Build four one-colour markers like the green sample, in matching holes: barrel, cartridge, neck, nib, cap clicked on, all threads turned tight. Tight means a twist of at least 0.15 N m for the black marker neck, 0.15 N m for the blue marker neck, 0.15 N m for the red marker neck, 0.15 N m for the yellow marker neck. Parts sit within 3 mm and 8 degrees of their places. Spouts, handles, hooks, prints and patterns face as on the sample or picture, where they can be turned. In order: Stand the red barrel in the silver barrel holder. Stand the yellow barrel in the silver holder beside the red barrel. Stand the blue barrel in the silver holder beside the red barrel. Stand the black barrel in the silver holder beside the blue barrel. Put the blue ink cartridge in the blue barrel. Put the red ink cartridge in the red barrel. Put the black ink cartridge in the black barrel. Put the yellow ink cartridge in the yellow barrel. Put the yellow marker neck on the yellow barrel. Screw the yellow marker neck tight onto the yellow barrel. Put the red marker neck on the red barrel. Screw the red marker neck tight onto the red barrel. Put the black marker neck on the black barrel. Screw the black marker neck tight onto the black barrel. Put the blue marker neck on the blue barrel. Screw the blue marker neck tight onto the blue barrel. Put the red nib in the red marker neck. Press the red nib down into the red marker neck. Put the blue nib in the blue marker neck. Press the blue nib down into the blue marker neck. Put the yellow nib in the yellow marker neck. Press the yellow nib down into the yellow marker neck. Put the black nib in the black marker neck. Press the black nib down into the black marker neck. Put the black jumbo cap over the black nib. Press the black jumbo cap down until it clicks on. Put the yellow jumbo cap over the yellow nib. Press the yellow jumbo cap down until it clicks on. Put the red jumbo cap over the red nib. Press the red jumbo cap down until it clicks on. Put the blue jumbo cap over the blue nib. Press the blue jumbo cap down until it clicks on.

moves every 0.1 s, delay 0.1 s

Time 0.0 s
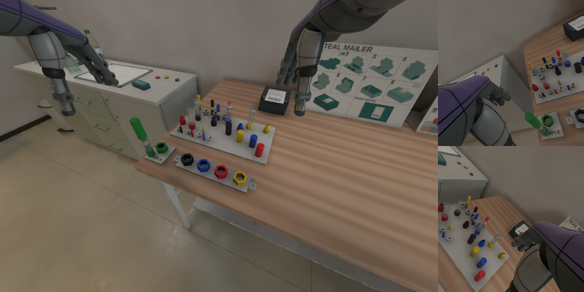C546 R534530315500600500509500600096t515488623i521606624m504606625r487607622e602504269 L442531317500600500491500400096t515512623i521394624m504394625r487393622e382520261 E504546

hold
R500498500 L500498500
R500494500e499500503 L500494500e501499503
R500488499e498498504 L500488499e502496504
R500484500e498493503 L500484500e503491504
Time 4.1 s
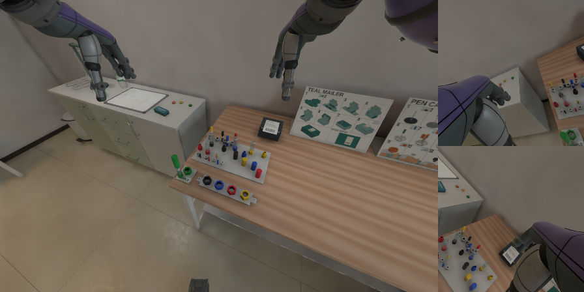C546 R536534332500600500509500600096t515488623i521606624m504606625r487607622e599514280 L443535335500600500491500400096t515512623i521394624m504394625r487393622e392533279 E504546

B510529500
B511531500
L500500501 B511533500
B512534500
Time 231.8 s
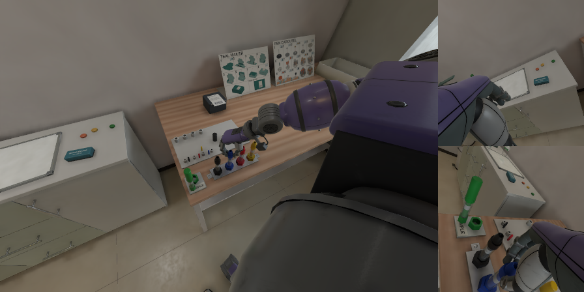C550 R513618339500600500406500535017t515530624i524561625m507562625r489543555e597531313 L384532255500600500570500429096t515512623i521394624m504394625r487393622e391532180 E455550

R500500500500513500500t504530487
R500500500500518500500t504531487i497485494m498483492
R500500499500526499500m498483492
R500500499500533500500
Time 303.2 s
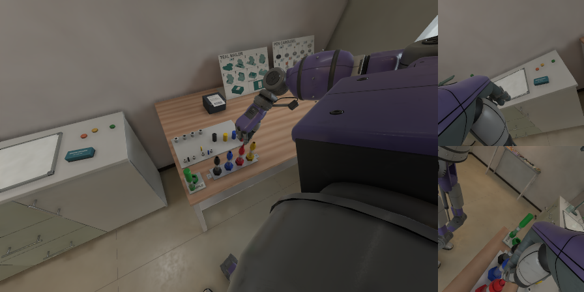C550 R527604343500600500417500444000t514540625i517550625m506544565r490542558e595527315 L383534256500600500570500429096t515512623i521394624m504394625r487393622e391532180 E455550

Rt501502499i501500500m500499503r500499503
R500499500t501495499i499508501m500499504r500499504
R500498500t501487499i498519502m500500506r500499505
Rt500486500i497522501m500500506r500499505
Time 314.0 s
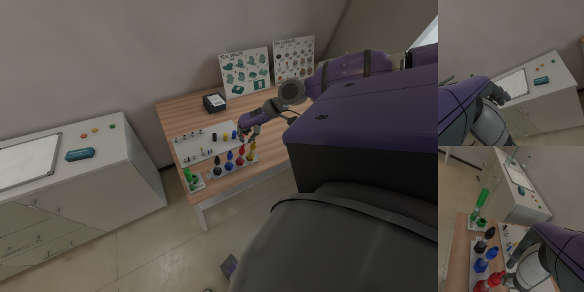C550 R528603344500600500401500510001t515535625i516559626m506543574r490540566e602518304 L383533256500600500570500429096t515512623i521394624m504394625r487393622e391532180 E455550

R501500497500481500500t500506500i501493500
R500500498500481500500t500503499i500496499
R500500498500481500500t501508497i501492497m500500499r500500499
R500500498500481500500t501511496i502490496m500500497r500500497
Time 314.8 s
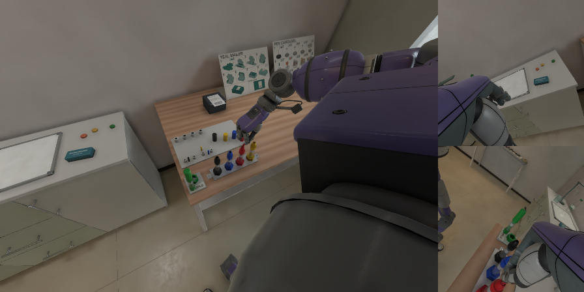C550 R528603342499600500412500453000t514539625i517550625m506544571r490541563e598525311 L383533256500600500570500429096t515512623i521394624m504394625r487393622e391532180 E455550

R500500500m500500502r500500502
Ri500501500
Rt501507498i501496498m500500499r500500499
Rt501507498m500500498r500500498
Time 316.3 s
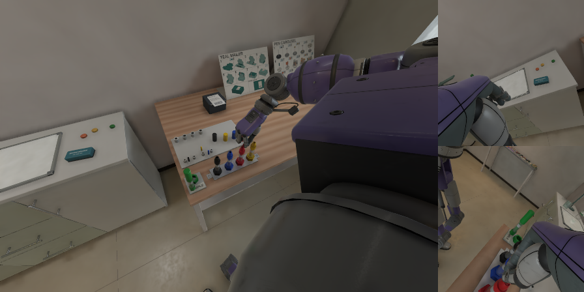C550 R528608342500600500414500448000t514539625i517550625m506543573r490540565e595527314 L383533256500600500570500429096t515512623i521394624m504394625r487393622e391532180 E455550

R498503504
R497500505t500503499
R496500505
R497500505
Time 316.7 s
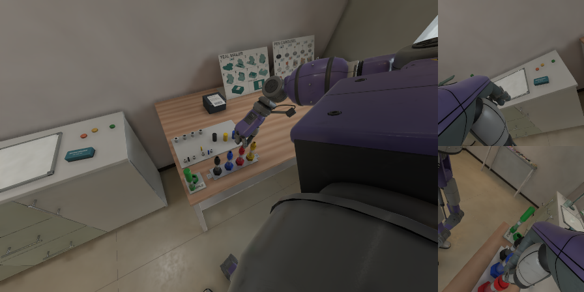C550 R527610343500600500414500448000t514539625i517550625m506543573r490540565e594528316 L383533256500600500570500429096t515512623i521394624m504394625r487393622e391532180 E455550

R498500504t501504499i500501500
Rt501505499i500501500
Rt501509498i500496498m500500499r500500499
R501499498i500497499m500500497r500500497
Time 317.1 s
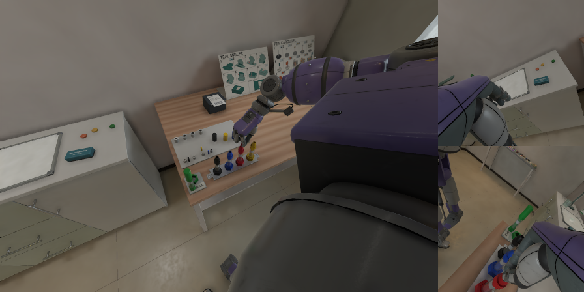C550 R526610345500600500414500448000t514540625i518549625m506543573r490540565e593529317 L383533256500600500570500429096t515512623i521394624m504394625r487393622e391532180 E455550

R503497495t501509498
R504492494t502504500i500502501m500500497r500500497
R502483496t502503499i500501500m500500501r500500501
R501482498t502504499i500499500m500500502r500500502
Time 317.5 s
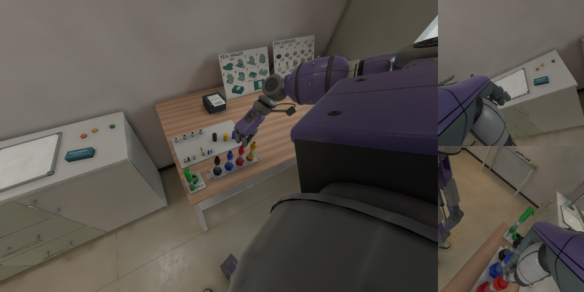C550 R527608343500600500414500448000t513540625i517550625m506544570r490541562e595527315 L383533256500600500570500429096t515512623i521394624m504394625r487393622e391532180 E455550

Rt501506498i500496499
R500498500t501507498i500496499
Rt502510497i501493497m500500498r500500498
Rt502510497i501492497m500500497r500500497
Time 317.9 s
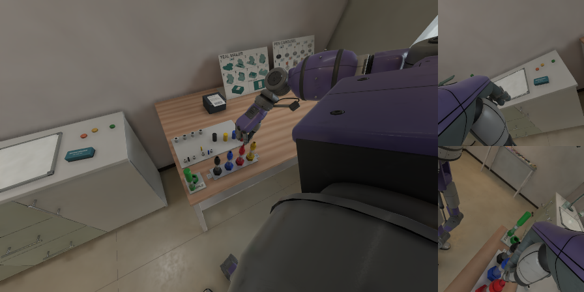C550 R527603342500600500414500448000t513541625i517551626m506544572r490540564e596526314 L383533256500600500570500429096t515512623i521394624m504394625r487393622e391532180 E455550

Rt502506498i501495498m500500497
Rm500500497r500501498
Rt502503498i501497499m500500499
Rt502495500i500505501m500500502r500500502
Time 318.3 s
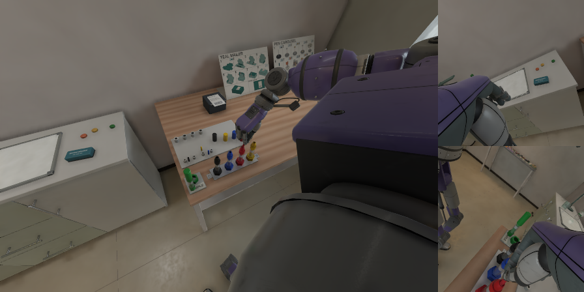C550 R527603342500600500414500448000t514541625i517552626m506544568r490541561e596526314 L383533256500600500570500429096t515512623i521394624m504394625r487393622e391532180 E455550

R500499500t501486500i498514501m500500505r500499504
R500498500t501484500i498517500m500500505r500499505
R500499503
R500502508
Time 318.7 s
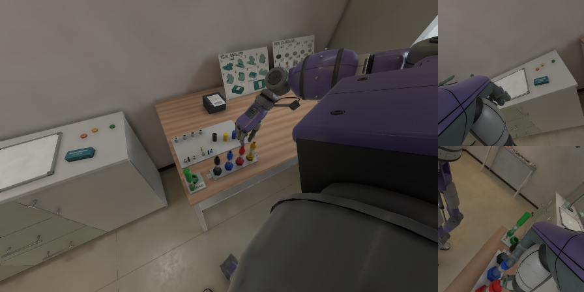C550 R527603343500600500414500448011t515528624i515565626m506544573r490540565e596526313 L383533256500600500570500429096t515512623i521394624m504394625r487393622e391532180 E455550

R500503510t500498500
R500502508
R500501505
hold
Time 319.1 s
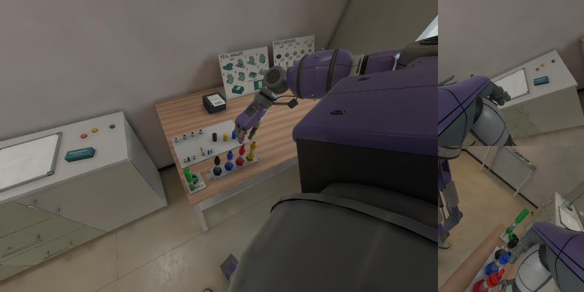C550 R528604346500600500414500448017t515524624i515569626m506544574r490540566e595527315 L383533256500600500570500429096t515512623i521394624m504394625r487393622e391532180 E455550

Rt500501500
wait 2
R500500500500507500500
R501500499500514500500
R501500498500515500500
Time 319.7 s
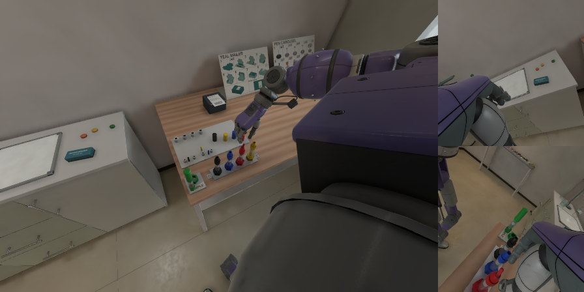C550 R527604346500600500412500452016t515525624i515569626m506544574r490540566e595527315 L383533256500600500570500429096t515512623i521394624m504394625r487393622e391532180 E455550

R500500498500516500500
R500500499500516500500
R500499499500515500500
R500499499500516500500e507496490
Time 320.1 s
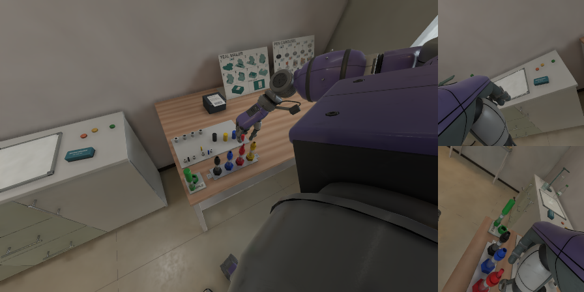C550 R528604346501600500403501474016t515525624i515569626m506544574r490540566e598524311 L383533256500600500570500429096t515512623i521394624m504394625r487393622e391532180 E455550

R501500499500516500500
R500500499500516501500
R500500499500516501500
R500500499500516500500
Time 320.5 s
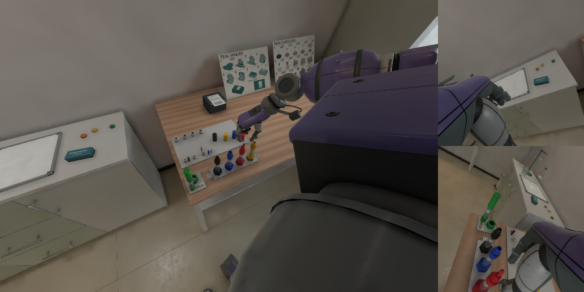C550 R528603345500600499400500499016t515525624i515569626m506544574r490540566e601521306 L384533255500600500570500429096t515512623i521394624m504394625r487393622e391532180 E455550

R501500499500516499500
R501500499500517500500
R500500499500516500500
R500500499500510500500
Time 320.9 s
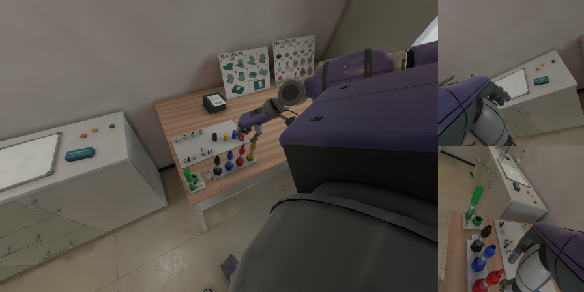C550 R528603345500600499403501524016t515525624i515569626m506544574r490540566e602516304 L384533256500600500570500429096t515512623i521394624m504394625r487393622e391532180 E455550

hold
hold
hold
R500499500t500505500i500495500
R500499500500499500500
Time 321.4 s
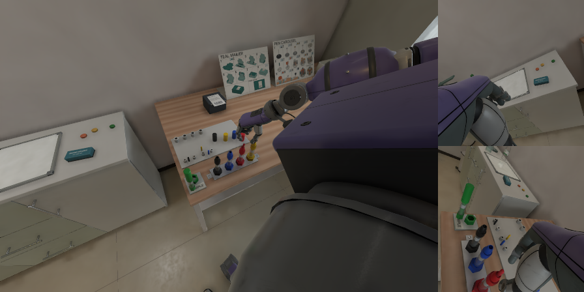C550 R528603345500600499405501532016t515525624i515569626m506544574r490540566e601514304 L384533256500600500570500429096t515512623i521394624m504394625r487393622e391532180 E455550

R500499499500492500500i500495500
R500500498500485500500t500504500i500494500
R499500498500481500500t500504500i501494500
R499500498500481500500t500504500i501494500
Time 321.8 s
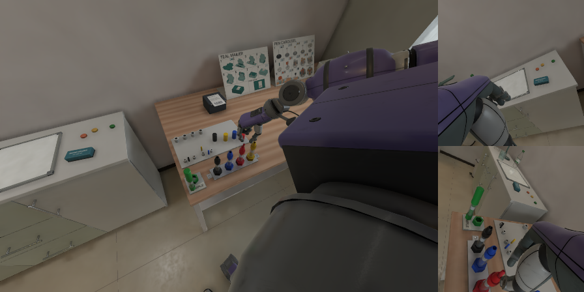C550 R528603344500600500402501517007t515531624i515562626m506544574r490540566e602516304 L384533256500600500570500429096t515512623i521394624m504394625r487393622e391532180 E455550

R500500497500481500500t500504500i501494500
R500500498500481500500t500504500i500494500
R500500498500482500500t500504500i501494500
R500500498500481500500t500504500i501495499
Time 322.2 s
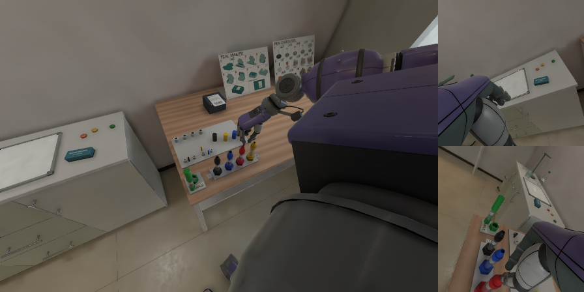C550 R528603343500600500401500488000t515536624i516555626m506544574r490540566e601521306 L384533256500600500570500429096t515512623i521394624m504394625r487393622e391532180 E455550

R500500498500481500500t500504500i501496499
R500500497500482500500t500505500
R500500497500482500500t500503500
R500500498500483500500t500505498i500494498m500500499r500500499
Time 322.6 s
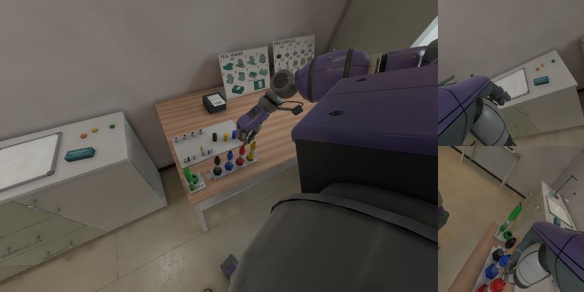C550 R528603342500600500408500461000t515540625i517552626m506544574r490540566e599524310 L384533255500600500570500429096t515512623i521394624m504394625r487393622e391532180 E455550

R500500499500489500500m500500497r500500497
hold
Rm500500497r500500497
Rm500500497r500501498
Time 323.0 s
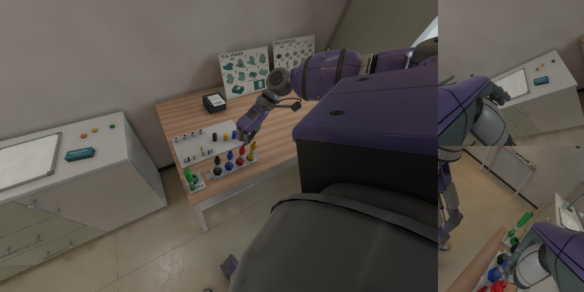C550 R528603341500600500414500449000t515540624i517551625m506544571r490540563e597525313 L384533256500600500570500429096t515512623i521394624m504394625r487393622e391532180 E455550

R500502500r500501498
R500510500
R500517501r500500499
R500515501i501496499
R500510501
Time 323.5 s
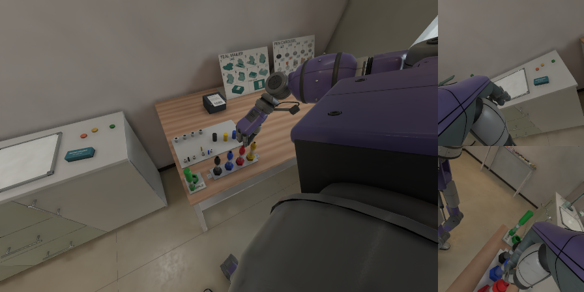C550 R528607342500600500414500449000t515540624i517551625m506544569r490541561e596526314 L384533256500600500570500429096t515512623i521394624m504394625r487393622e391532180 E455550

R498505503
R496502505
R496500506t500504499
R497499505
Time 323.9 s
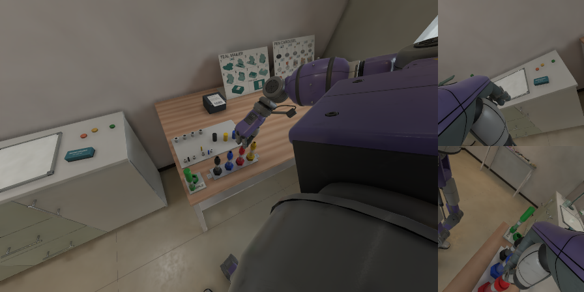C550 R527610342500600500414500449000t515540624i517551626m506544569r490541561e594528316 L384533256500600500570500429096t515512623i521394624m504394625r487393622e391532180 E455550

R498499503
R499500502t501508497i501492497m500500499r500500499
Rt501506498i501494498m500501498r500501498
R500500500t500504499i500496499r500501499
